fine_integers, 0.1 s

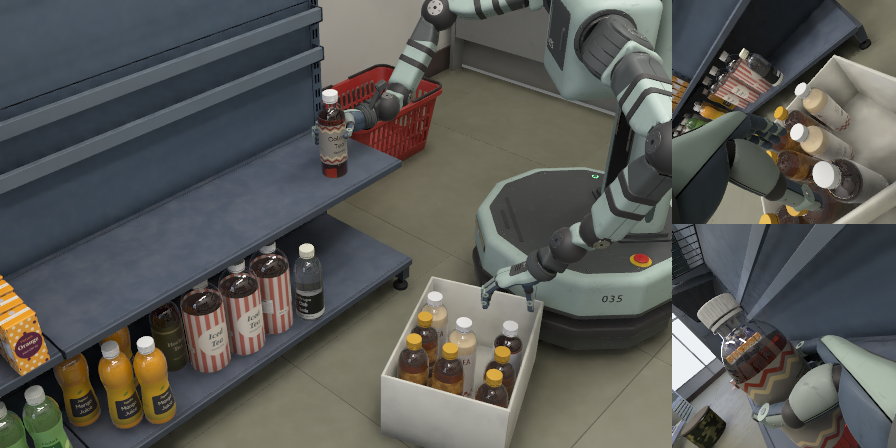R 621 8 503, 22 98 -2, 98 -22 0, 53, tips 12 7 104, 17 73 105, 3 73 105, -11 74 102. L 264 374 292, 0 0 -100, -94 33 0, 76, tips 12 5 105, 18 -84 106, 3 -83 105, -10 -84 102. Camera 599 1616 1350, 1 -83 -56, -100 1 -3
62101,841,50302,-13857,-11024,-13593,5339,1233,680,10448,1670,7285,10506,290,7273,10512,-1106,7405,10215,26351,37420,29170,-18182,25606,-40,7564,1247,477,10467,1818,-8375,10564,301,-8319,10532,-1027,-8384,10175

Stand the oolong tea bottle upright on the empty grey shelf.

62095,847,49854,-13866,-11027,-13591,3874,1511,3288,10044,1678,5750,10414,341,6527,10435,-1052,7033,10206,26345,37422,29180,-18179,25604,-45,7632,1252,550,10466,1812,-8371,10566,306,-8339,10532,-1039,-8375,10167
